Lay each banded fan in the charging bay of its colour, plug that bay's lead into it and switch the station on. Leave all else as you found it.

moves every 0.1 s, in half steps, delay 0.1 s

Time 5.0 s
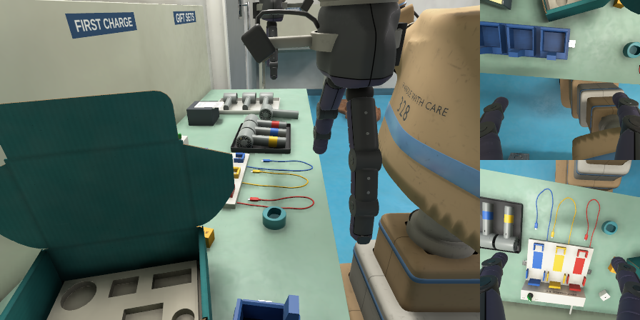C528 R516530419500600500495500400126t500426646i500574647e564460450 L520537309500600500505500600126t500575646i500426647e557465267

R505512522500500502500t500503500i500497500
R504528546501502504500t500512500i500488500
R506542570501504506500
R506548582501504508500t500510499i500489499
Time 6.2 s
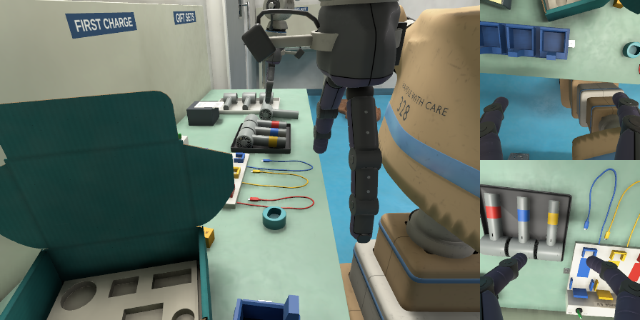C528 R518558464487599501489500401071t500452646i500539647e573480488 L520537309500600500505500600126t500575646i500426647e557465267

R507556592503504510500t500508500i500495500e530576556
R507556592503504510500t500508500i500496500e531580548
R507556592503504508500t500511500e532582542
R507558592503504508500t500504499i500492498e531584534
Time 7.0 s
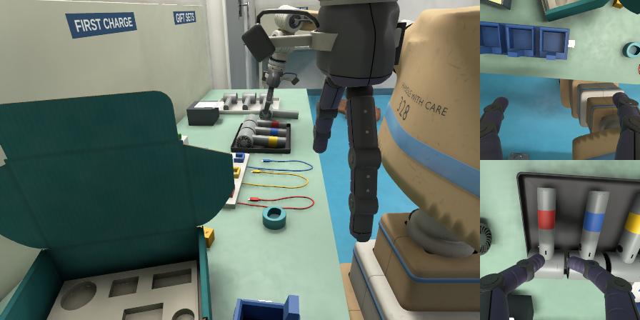C528 R519583502476597503485499401033t500472645i500521645e588515507 L520537309500600500505500600126t500575646i500426647e557465267

R504512526t500498501
hold
hold
hold
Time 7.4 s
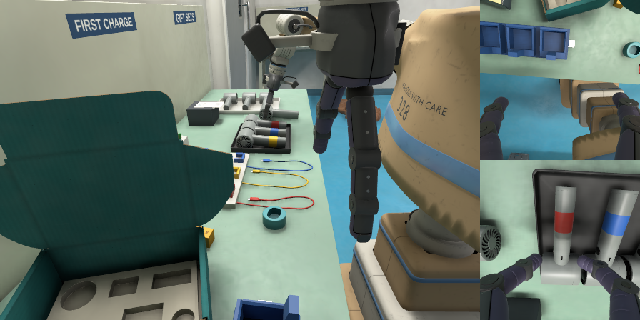C528 R520585505475597504484499401043t500470646i500530647e589517507 L520537309500600500505500600126t500575646i500426647e557465267

hold
hold
R501492496
hold
hold
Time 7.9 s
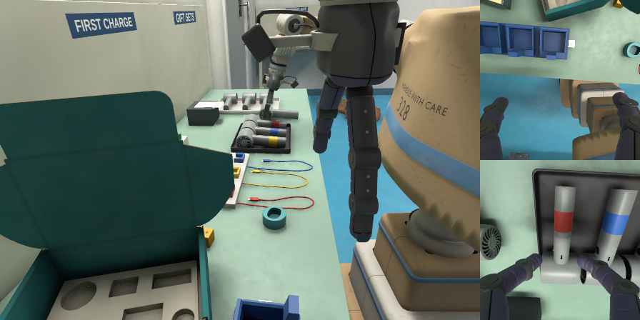C528 R520585505475597504484500401044t500470646i500530647e589517507 L520537309500600500505500600126t500575646i500426647e557465267

R502496498
hold
Rt500502500i500497500
R502508498t500505500i500495500
R501522496t500505500i500495500
R501536496t500505500i500495500
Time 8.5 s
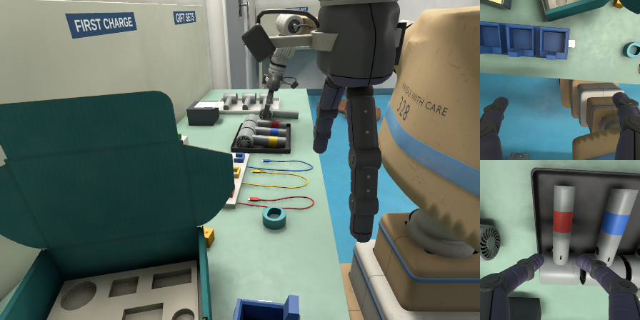C528 R519586505475597504484500401037t500473646i500527647e589517507 L520537309500600500505500600126t500575646i500426647e557465267

R501544496t500505500i500495500
R502538498t500505500i500495500
R502528498t500505500i500495500
R502514498500502502500t500505500i500495500
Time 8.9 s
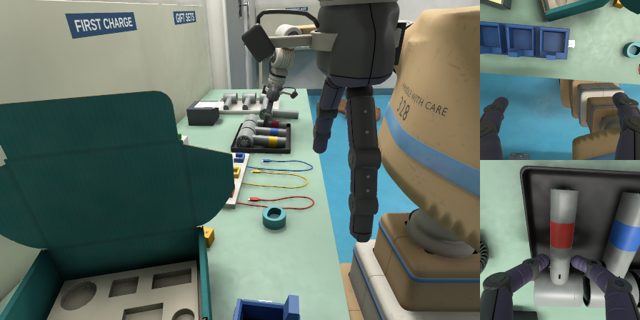C528 R519596505475597504484500401024t500480646i500521647e589519508 L520537309500600500505500600126t500575646i500426647e557465267

Rt500501499i500497499
Rt500514494i500478491
Rt500527487i500462479
Rt500533481i500454469
Ri500455470
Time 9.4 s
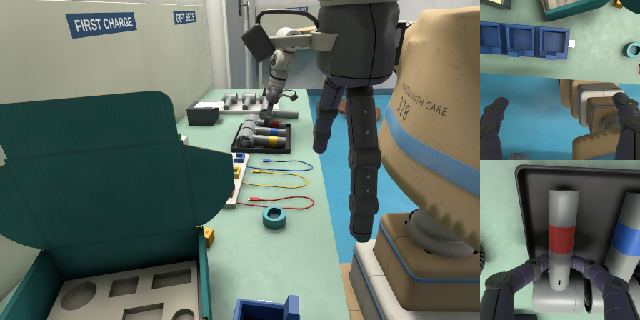C528 R519597504474597504483500401020t500482645i500518646e589520508 L520537309500600500505500600126t500575646i500426647e557465267

Rt500532482
R494480499
R482458501
R468430502
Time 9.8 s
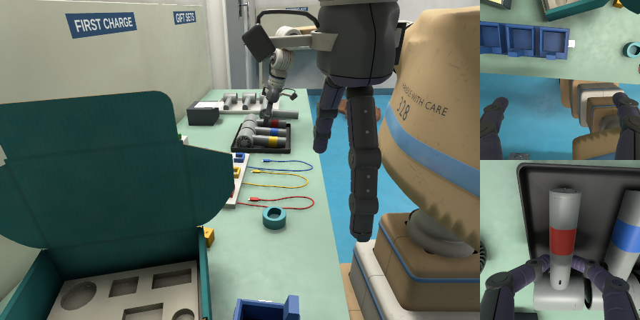C528 R517593505474597504483499401019t500483645i500518646e587518507 L520537309500600500505500600126t500575646i500426647e557465267

R458408502
R453408480
R451426450
R453452422
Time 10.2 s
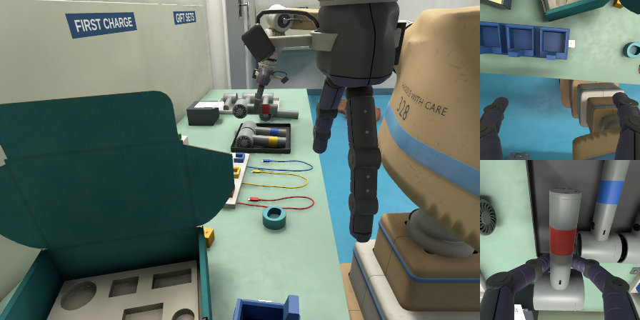C528 R508577501474597504483499401019t500483645i500518646e578508504 L520537309500600500505500600126t500575646i500426647e557465267

R458478403500500502500
R463494392
R467498392501498504500e442472464
R467498392
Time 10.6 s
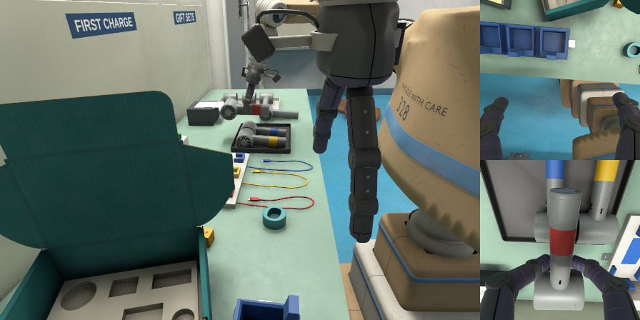C528 R500575483474596505483500401019t500483645i500518646e569503499 L520537309500600500505500600126t500575646i500426647e557465267

R467498392
R464498390498500502500
R465498392
R465496392e435482428
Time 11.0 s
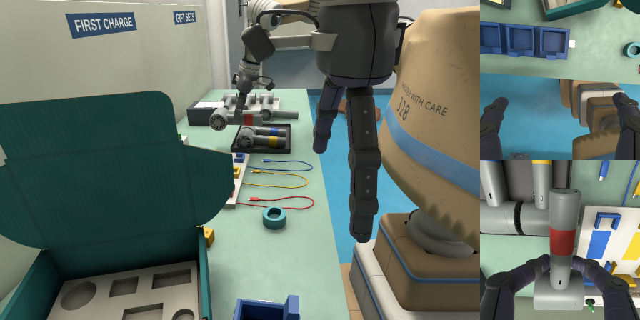C528 R491575457473596505483500401019t500483645i500518646e552497485 L520537309500600500505500600126t500575646i500426647e557465267

R467496392501500504500e438484422
R467496392e440490416
R467498394e446496415
R465498392e451498408
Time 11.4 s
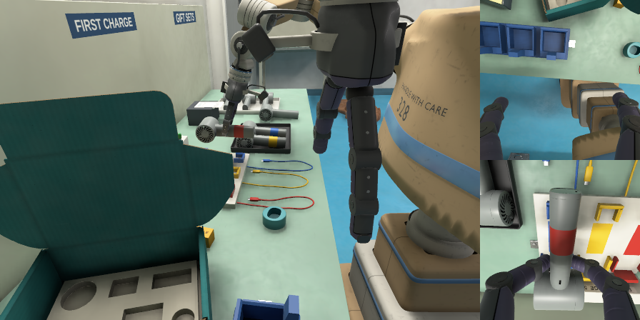C528 R484575438471596505483501401019t500483645i500518646e542495473 L520537309500600500505500600126t500575646i500426647e557465267

R465498394499500504500e456504405
R465496392e461508398
R467498394e469510393
R466508402e475518396
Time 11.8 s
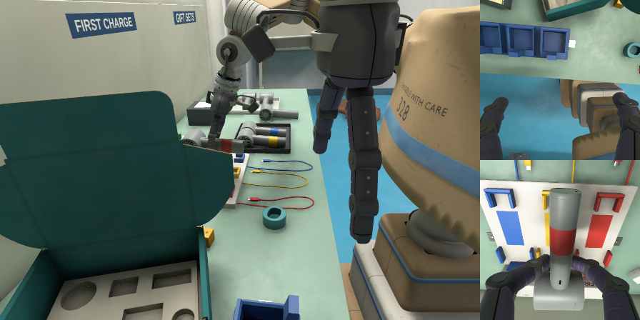C528 R476576412470595505483500401019t500483645i500518646e531495447 L520537309500600500505500600126t500575646i500426647e557465267

R465524412501498504500e480530400
R474534443
R483538476t500531483i500454469
R492526499
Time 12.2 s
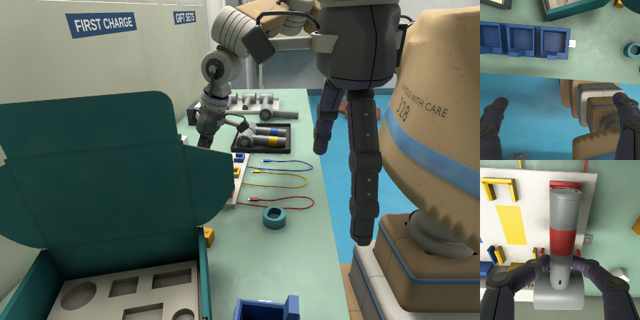C528 R469582399470595506484500401019t500483645i500518646e528501432 L520537308500600500505500600126t500575646i500426647e557465267

hold
hold
hold
hold
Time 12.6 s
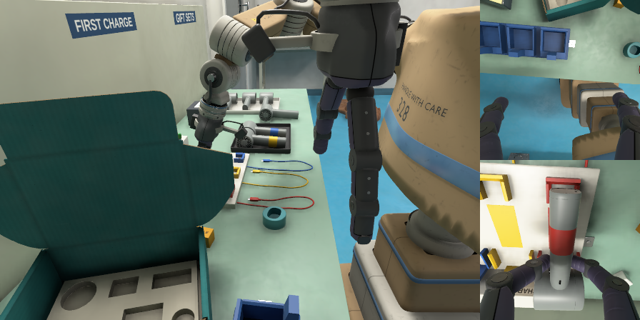C528 R469584399469595505484500401019t500483645i500518646e528502432 L520537308500600500505500600126t500575646i500426647e558465267

hold
R503498506
hold
R505498505
hold
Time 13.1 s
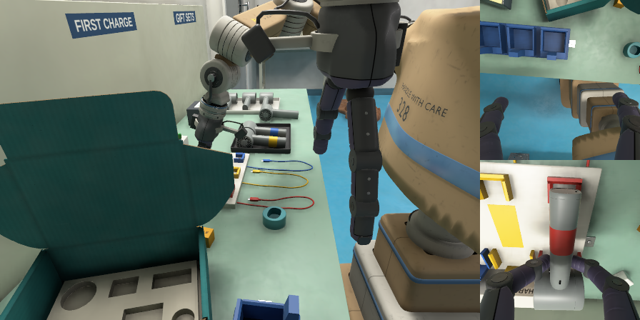C528 R469584400469595505484500401019t500483645i500518646e528502432 L520537309500600500505500600126t500575646i500426647e557465267

hold
hold
R500518500498500502500
R498540500497500505500
R498546502
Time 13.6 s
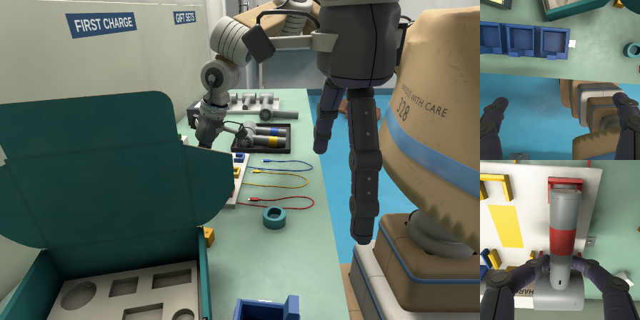C528 R469587400468595505484499401019t500483645i500518646e527505433 L520537308500600500505500600126t500575646i500426647e557465267

R498534502
R500516500
R500502502
R500498502
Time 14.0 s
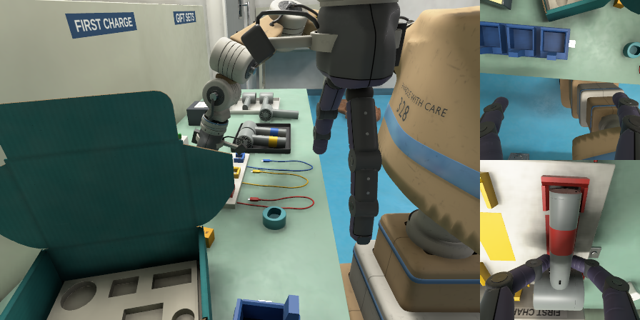C528 R468594400467594504484498401019t500483645i500518646e526508433 L520537309500600500505500600126t500575646i500426647e557465267

R500498502498500500500
hold
hold
Rt500524489i500463479
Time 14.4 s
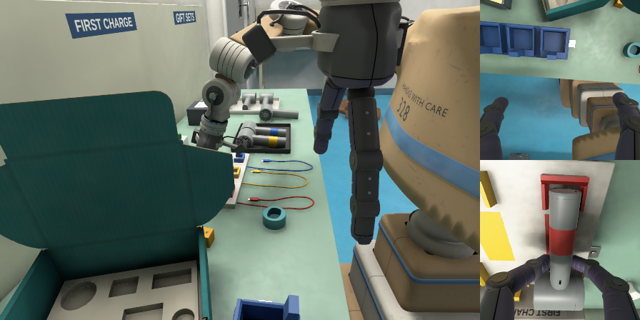C528 R468594400467595503484498401019t500483645i500518646e526509434 L520537309500600500505500600126t500575646i500426647e557465267

Rt500509497i500486495
Rt500499500i500501500
Rt500497500i500503500
Rt500495500i500504500
Rt500489500i500510500
Rt500490501i500510500
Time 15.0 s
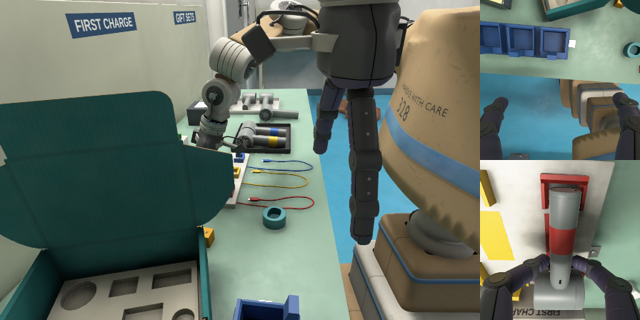C528 R467594400467594503484498401026t500479645i500522646e526509434 L520537309500600500505500600126t500575646i500426647e557465267

Rt500494501i500506500
hold
hold
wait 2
R502492502
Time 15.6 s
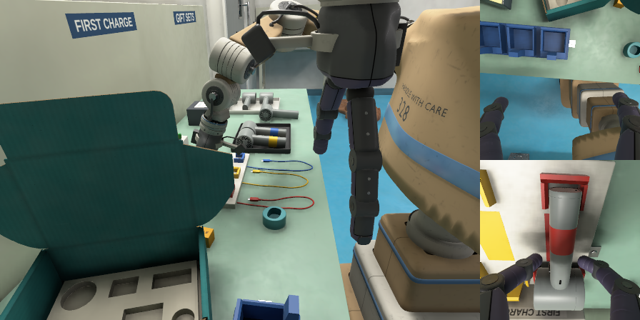C528 R468594400467594503484498401044t500470646i500530646e526509434 L520537309500600500505500600126t500575646i500426647e557465267

R504472501
R507448505
R520438525
R536442552500500498500
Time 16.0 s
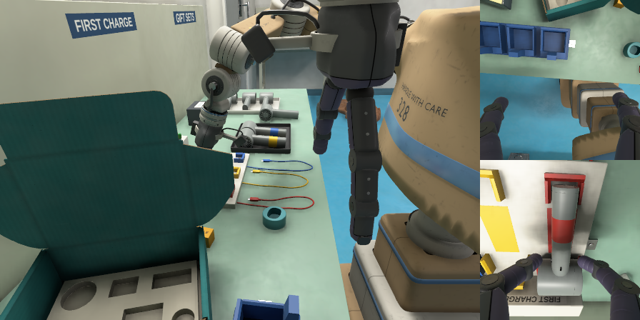C528 R468587400467594503484497401044t500470646i500530646e527506435 L520537308500600500505500600126t500575646i500426647e557465267

R551466576e520464582
R561488592501500496500
R566502596
R564504596501500496500
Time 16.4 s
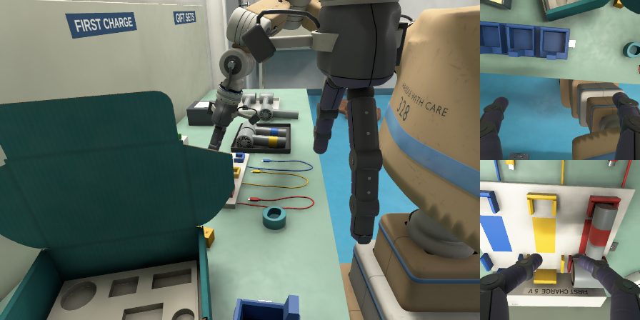C528 R479581416468595503484498401044t500470646i500530646e531498451 L520537309500600500505500600126t500575646i500426647e557465267

R566506594
R566504596501500494500
R566504596e555506587
R566504596e562506582
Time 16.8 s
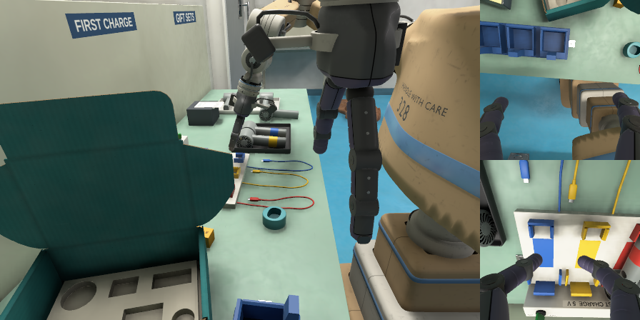C528 R492583436470595504484499401044t500470646i500530646e540498472 L520537309500600500505500600126t500575646i500426647e557465267

R563502592501500496500
R563502592
R561504588501502496500
R556502581501500496500
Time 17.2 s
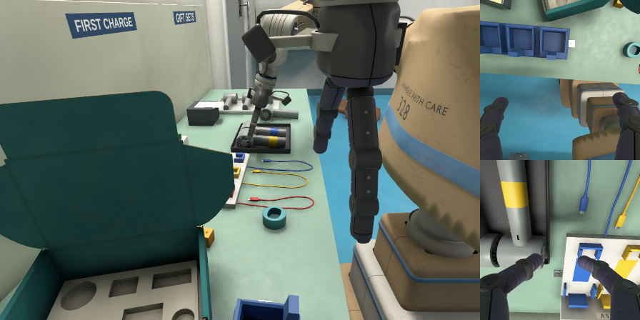C528 R507584458472596504484499401044t500470646i500530646e559502494 L520537309500600500505500600126t500575646i500426647e557465267

R545502564501500496500
R532500542
R517498520
hold
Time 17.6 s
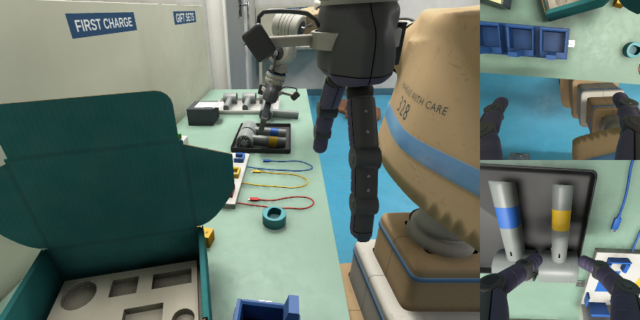C528 R513585468474596504484500401044t500470646i500530646e568506500 L520537309500600500505500600126t500575646i500426647e557465267

hold
hold
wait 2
R502496498
R501496496
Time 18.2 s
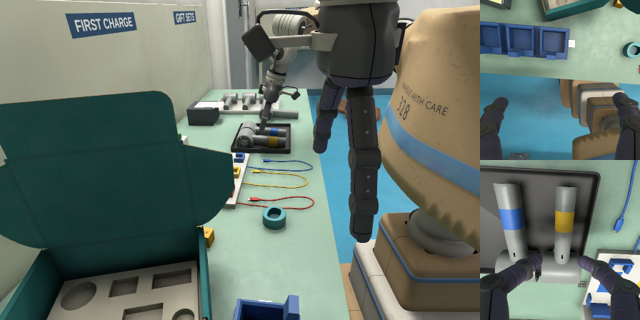C528 R514585468474597504484500401044t500470646i500530646e569506500 L520537309500600500505500600126t500575646i500426647e557465267

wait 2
R502496498
hold
R502504498t500505500i500495500
R502520498
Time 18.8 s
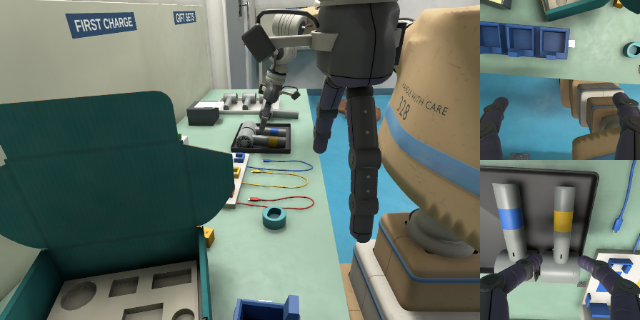C528 R513585468474597504484500401044t500470646i500530646e569506500 L520537309500600500505500600126t500575646i500426647e557465267

R500536498t500505500i500495500
R500544498t500505500i500495500
R499542496t500505500i500495500e488514498
R501532496t500505500i500495500e489506495
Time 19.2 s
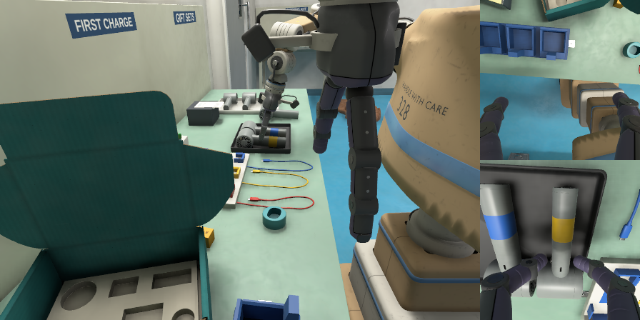C528 R513594468474597504484500401029t500478646i500523646e567510500 L520537309500600500505500600126t500575646i500426647e557465267

R502518498t500505500i500495500
Rt500505500i500495500
Rt500506498i500492498
R502498498t500518492i500473488
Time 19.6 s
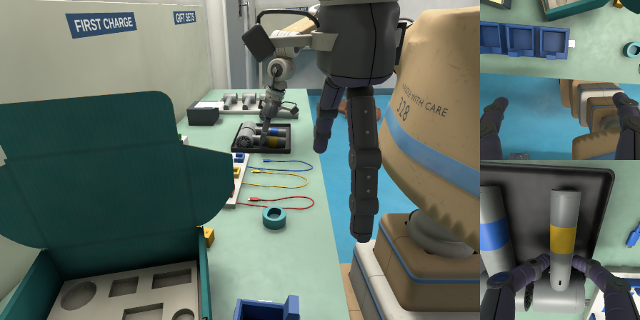C528 R513597468474596504484500401023t500481647i500521647e566510500 L520537309500600500505500600126t500575646i500426647e557465267

Rt500529484i500458474
Rt500532481i500454469
Rt500532481i500454469
R498486498
R488466500
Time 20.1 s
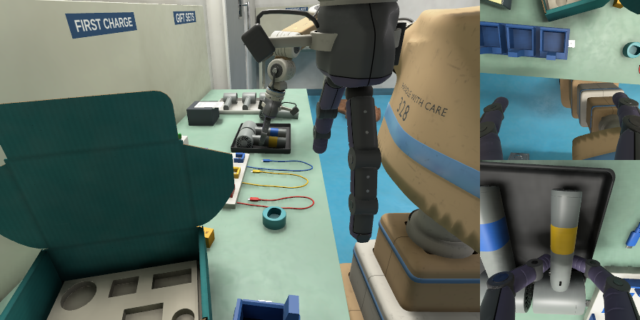C528 R513597468474597504484500401019t500483645i500519646e566510500 L520537309500600500505500600126t500575646i500426647e557465267

R474442504t500531482
R464422505
R457414496
R451418479e464450463
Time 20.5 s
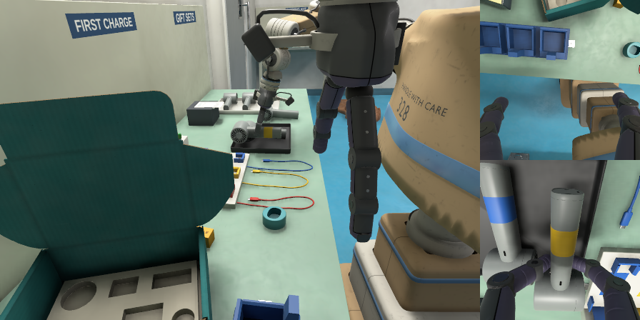C528 R507585469474597504484500401019t500484645i500519646e564504497 L520537309500600500505500600126t500575646i500426647e557465267

R447438455500502502500e452444448
R446466431e441454438
R448486416501500504500e434470431
R451496408e433484429
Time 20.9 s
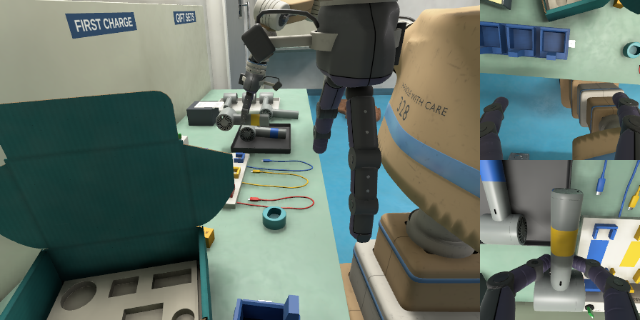C528 R495575458474596504483500401019t500484645i500519646e553494485 L520537309500600500505500600126t500575646i500426647e557465267

R453498408501500506500e437492426
R453500410e441496424
R453500408501500506500e444500419
R453500412e450504418
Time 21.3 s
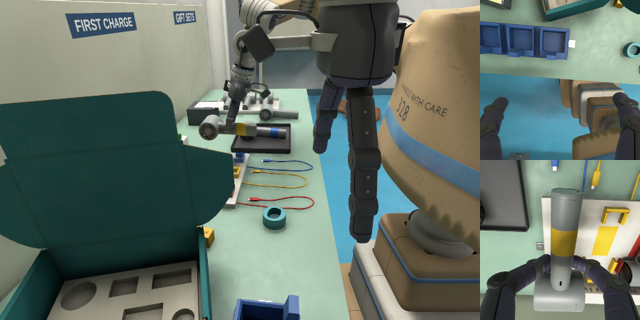C528 R486575442472596505483500401019t500484645i500519646e543493473 L520537309500600500505500600126t500575646i500426647e557465267

R454510418501498504500e454514420
R458524431e462522429
R467534454499500504500e469534452
R479536479
